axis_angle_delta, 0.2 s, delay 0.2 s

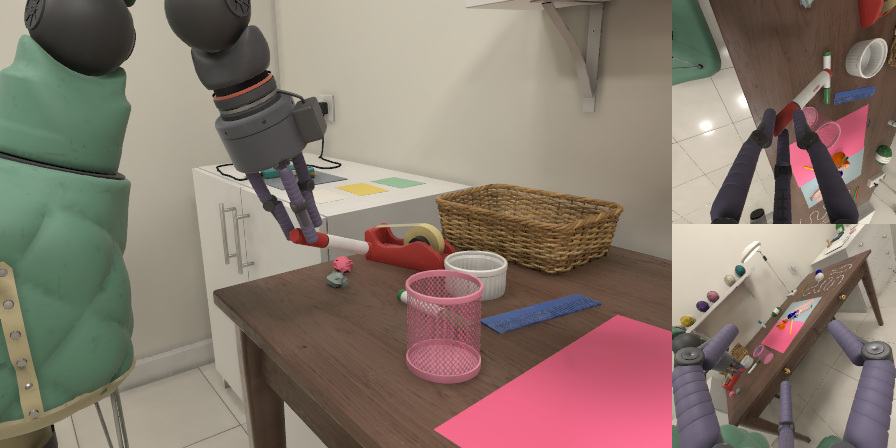R 426 -90 317, 56 83 -9, 82 -56 -10, 102. L 260 345 156, -4 37 -93, -30 88 36, 23. Camera 773 74 321, -82 50 -27, 53 85 -4

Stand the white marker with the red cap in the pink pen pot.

right position: 0.1 0.0 0.0; rotation: -0.59 -0.42 -0.69 0.1; gripper: 10.2
left position: 3.2 3.6 5.3; rotation: -0.51 -0.30 0.80 39.2; gripper: 1.5
